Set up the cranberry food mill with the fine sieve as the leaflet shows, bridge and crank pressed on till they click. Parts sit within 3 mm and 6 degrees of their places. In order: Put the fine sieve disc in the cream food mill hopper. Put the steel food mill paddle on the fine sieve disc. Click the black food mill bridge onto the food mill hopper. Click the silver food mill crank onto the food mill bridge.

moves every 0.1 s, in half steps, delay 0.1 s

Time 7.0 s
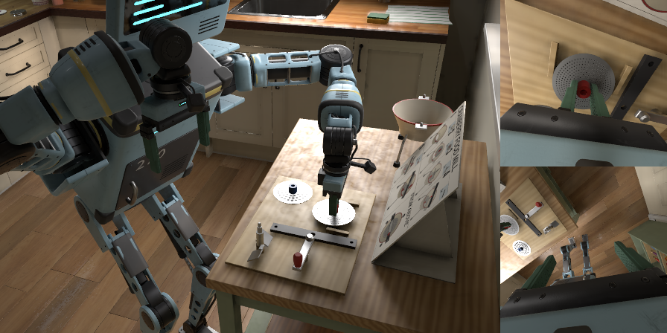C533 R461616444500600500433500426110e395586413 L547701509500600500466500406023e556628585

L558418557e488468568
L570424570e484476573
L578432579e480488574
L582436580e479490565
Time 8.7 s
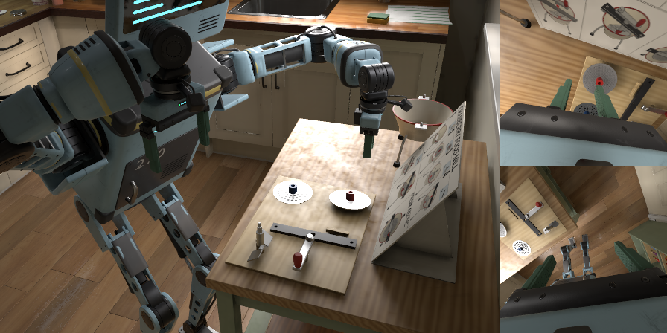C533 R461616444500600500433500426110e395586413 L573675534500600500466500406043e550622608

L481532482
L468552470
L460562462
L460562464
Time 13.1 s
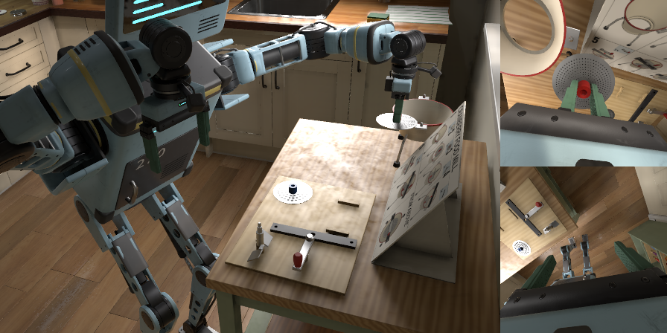C533 R461616444500600500433500426110e395586413 L604664564497600495467494406022e547622614

L582502578
L569508567505500498500e515490463
L557510554506500496500e512492466
L541508538e511494470
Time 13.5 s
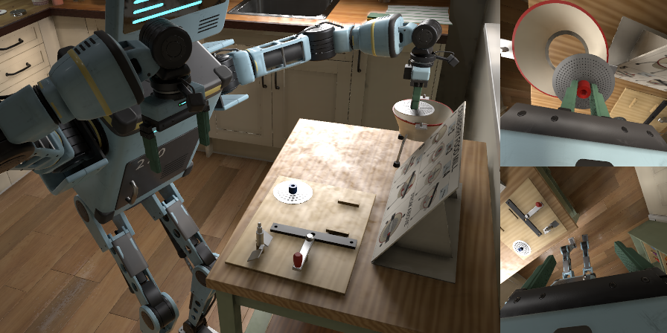C533 R461616444500600500433500426110e395586413 L620664580498600498467497406022e550620607

L526506522
L514504509
hold
hold
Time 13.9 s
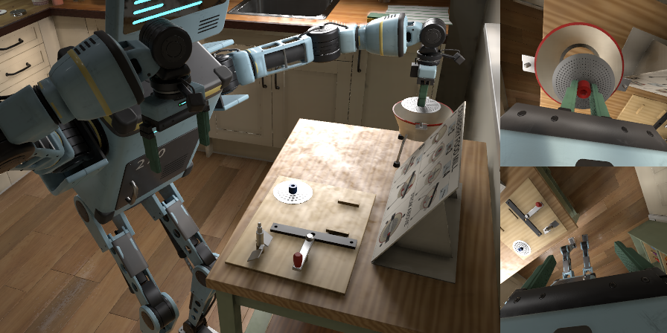C533 R461616444500600500433500426110e395586413 L625665584499600499467499406022e551620604

hold
hold
L507514505501502498500
L512530508503502499500
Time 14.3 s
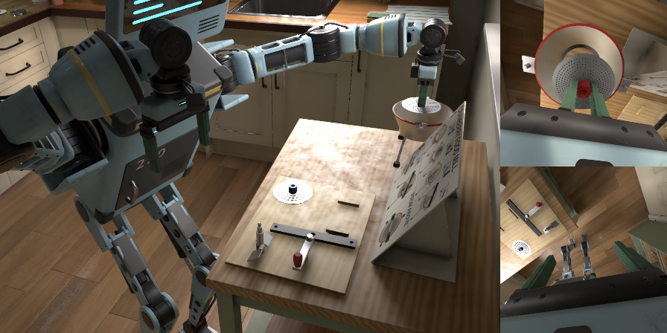C533 R461616444500600500433500426110e395586413 L625666585500600500466500406022e551621604

L512552507
L511568504
L507570505
L501560503
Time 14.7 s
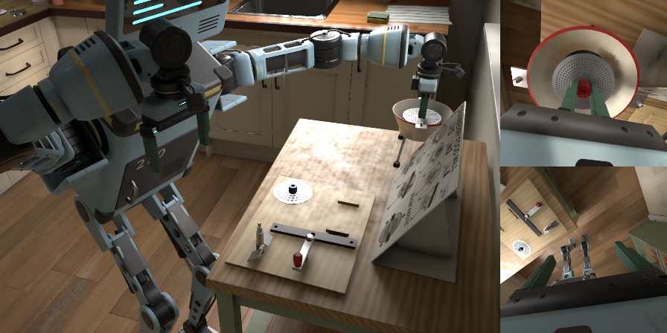C533 R461616444500600500433500426110e395586413 L627679586500600501466501406022e552626602

L500546500
L500532500
L500522500
L500518500
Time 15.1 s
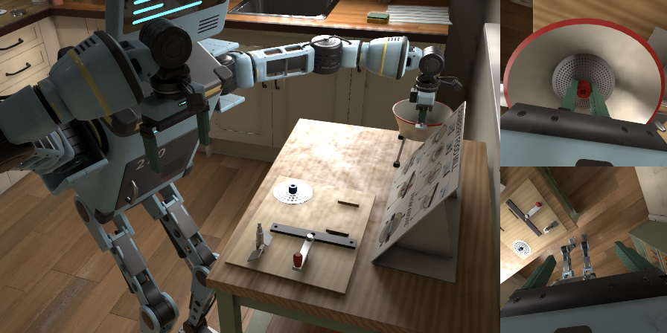C533 R461616444500600500433500426110e395586413 L627687586500600500466500406022e552629602

hold
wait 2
L500500500
hold
hold
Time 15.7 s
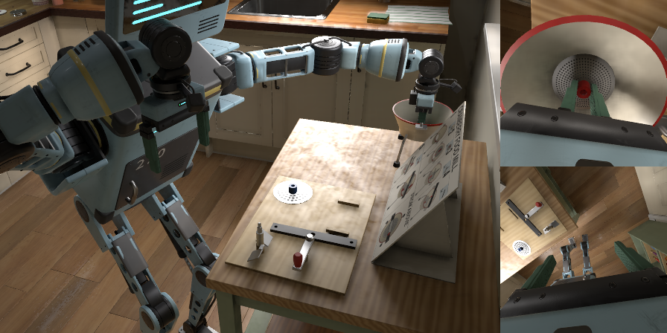C533 R461616444500600500433500426110e395586413 L627688586500600500466500406022e552629602

hold
L500500500500500500519
hold
hold
hold
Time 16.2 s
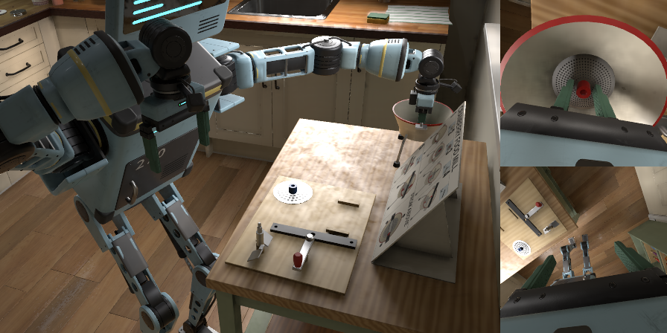C533 R461616444500600500433500426110e395586413 L627688586500600500466500406041e552629602

hold
hold
L500484500
L498464499500500500495
L490440492500502500500
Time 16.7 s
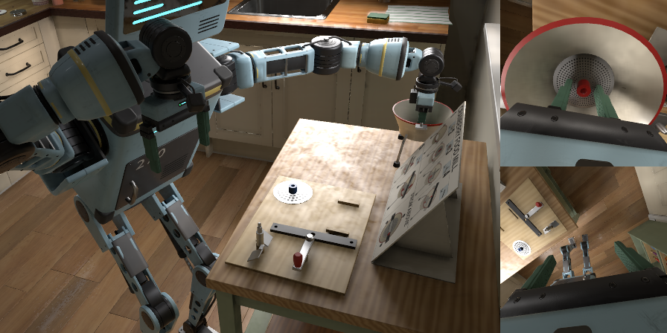C533 R461616444500600500433500426110e395586413 L627685586500600500466500406041e552628603

L479426482
L460430464
L439444451
L424462439
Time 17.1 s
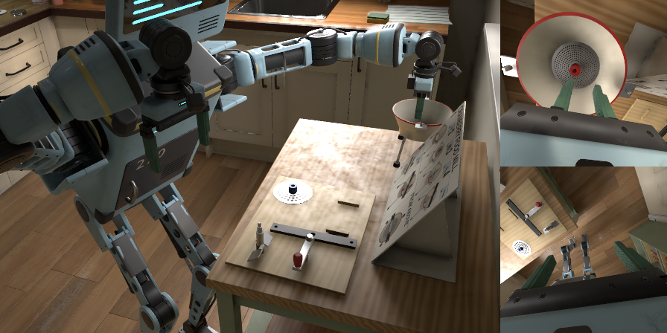C533 R461616444500600500433500426110e395586413 L619670579501600501465501406036e549624610

L413476428e480498537
L408486420e487496525
L404492419499502502500e492498516
L404498419e495500507
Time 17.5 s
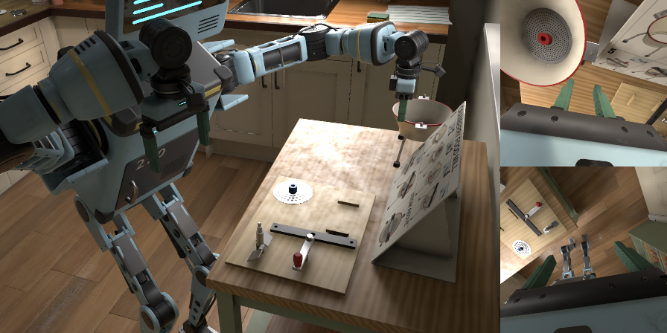C533 R461616444500600500433500426110e395586413 L600666563501600501465501406036e545624617

L404504419e501498498
L404508419
L403510416
L403514416499502502500
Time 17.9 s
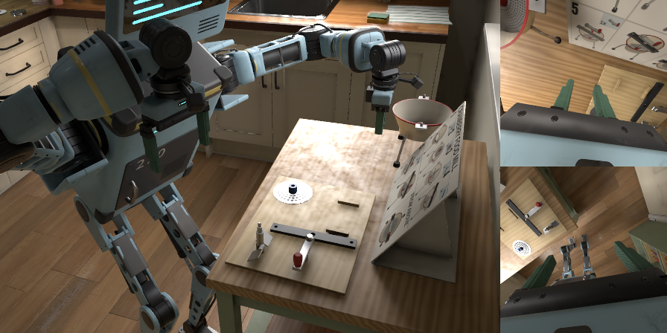C533 R461616444500600500433500426110e395586413 L579667546501600501465501407036e546623615

L404516419
L404518419e518488456
L404518419
L404518419499502502500
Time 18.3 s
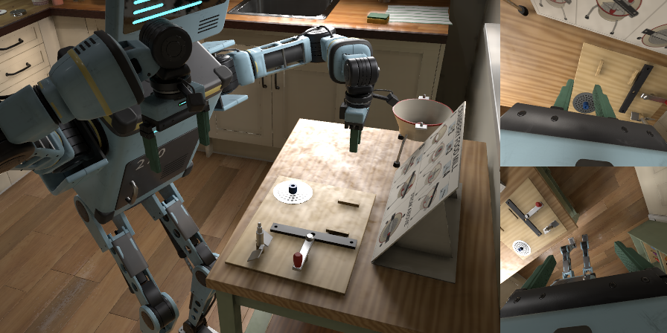C533 R461616444500600500433500426110e395586413 L561671531501600501464501407036e549622608

L404518419
L404518419e518486413
L403518421
L405516421
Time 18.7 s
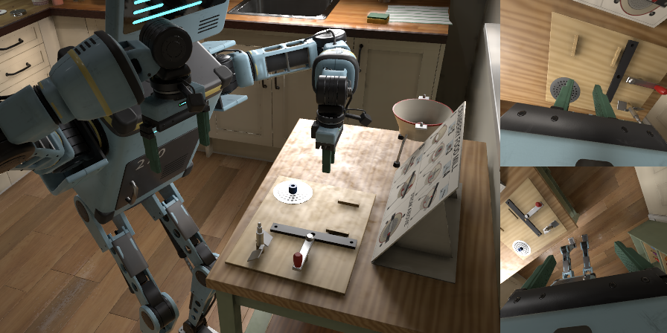C533 R461616444500600500433500426110e395586413 L538675512501600501463501407036e555619586

L406516419
L406516419499502502500e496494388
L403518421e486492385
L406516424
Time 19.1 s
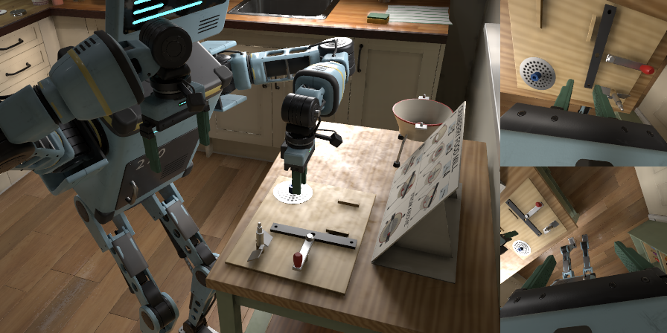C533 R461616444500600500433500426110e395586413 L517678495500600501462501407036e554618562

L411516428
L423514436
L436512447
L455508460498502499500
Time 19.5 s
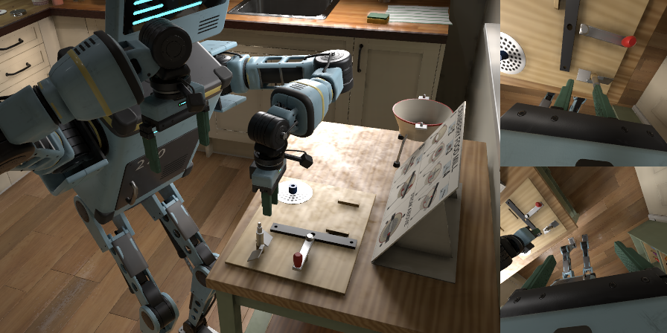C533 R461616444500600500433500426110e395586413 L502681482500600501462501407036e549619545

L469506474e482496466
L483502488
L493500495
hold
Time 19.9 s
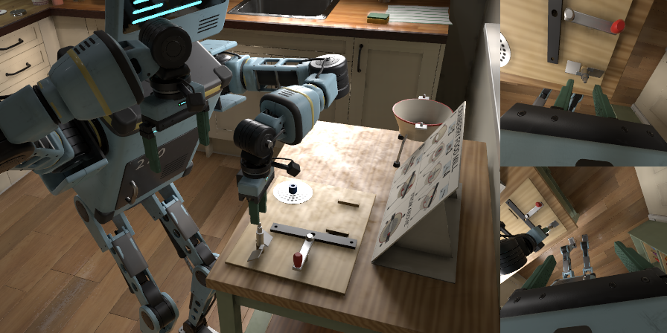C533 R461616444500600500433500426110e395586413 L496682477501600500462501408036e545619536

hold
hold
L503516497
L504532495
L501544496
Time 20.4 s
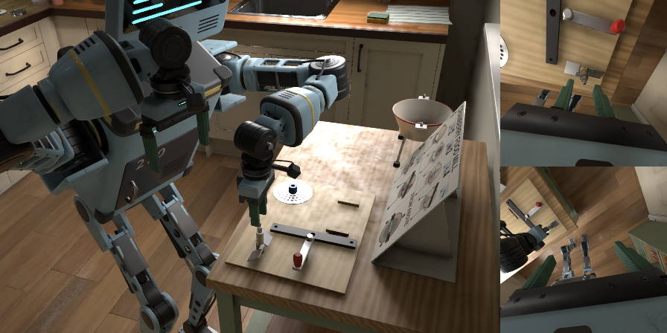C533 R461616444500600500433500426110e395586413 L496685477500600500462501408036e545621536

L501550498
L500554500
L500550500
L500538500
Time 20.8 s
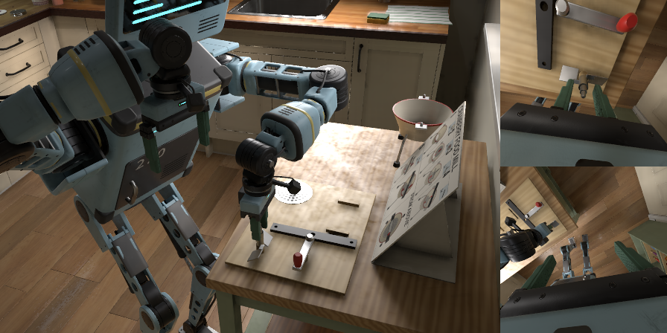C533 R461616444500600500433500426110e395586413 L496696477500600500461500408036e545627535

L500526500
hold
L500504500
hold
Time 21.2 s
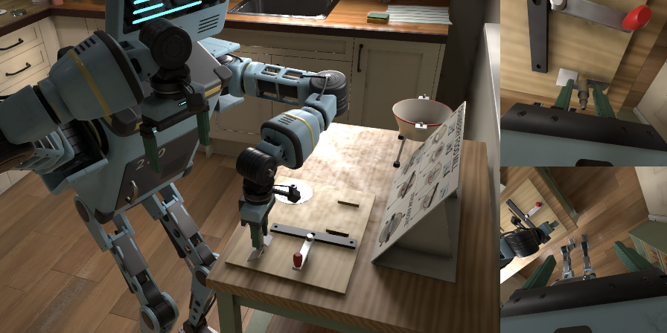C533 R461616444500600500433500426110e395586413 L496700477500600500461500408036e545629534

L500500500499500502463
hold
hold
hold
hold
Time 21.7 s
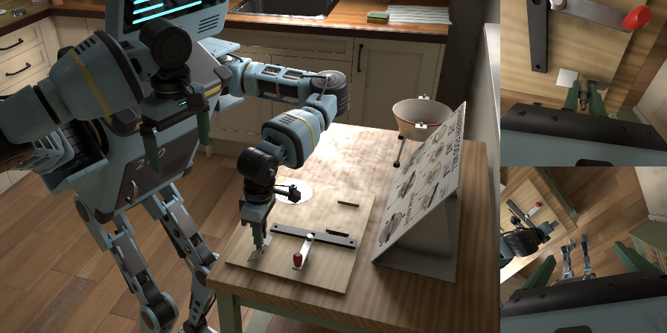C533 R461616444500600500433500426110e395586413 L496700477500600500461500408017e545630535

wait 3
L500480500e500480500
L500456500
L500430500
L506418506
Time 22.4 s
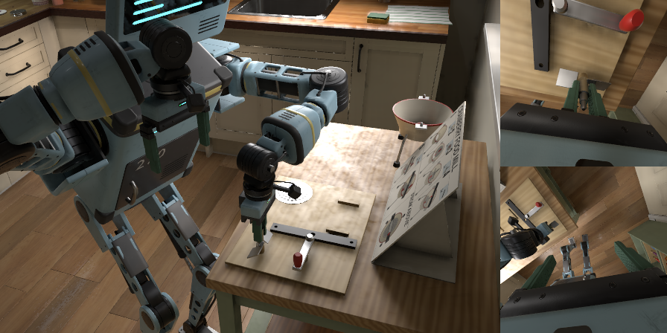C533 R461616444500600500433500426110e395586413 L496694477500600500461500408017e545624535

L531418526
L560430551
L583448570e534472601
L593464578e532482611
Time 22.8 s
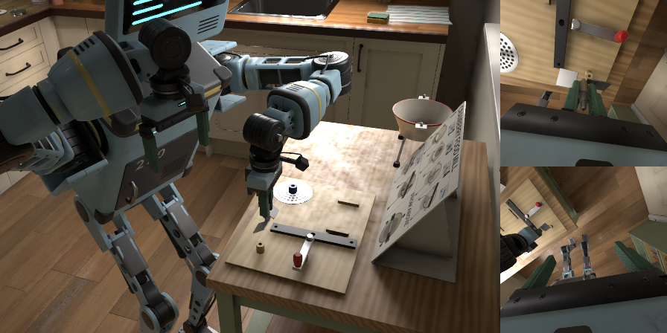C533 R461616444500600500433500426110e395586413 L505678484500600500461499408017e551617550

L597474579e526496616
L597478579501498498500e518504615
L598478582e509506616
L598478582e500502613
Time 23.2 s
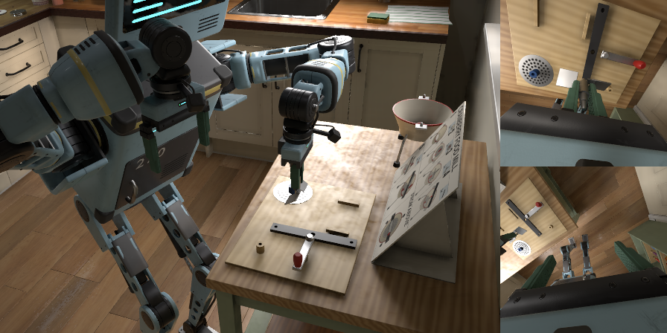C533 R461616444500600500433500426110e395586413 L526672501500600499462499407017e555617576

L596480581502498501500
L596480581
L598478582
L598478582
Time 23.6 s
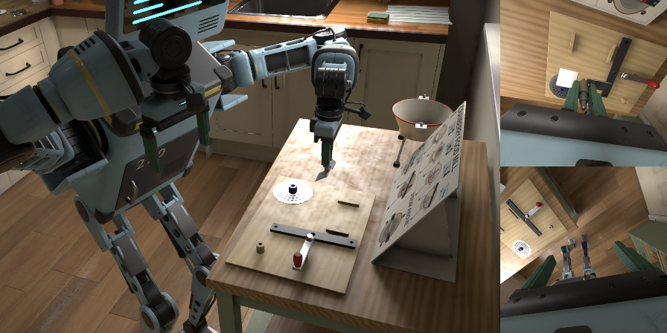C533 R461616444500600500433500426110e395586413 L547667519499600500463500407017e553619597

L598480582501498498500e478504568
L596480581
L596480581
L596482581
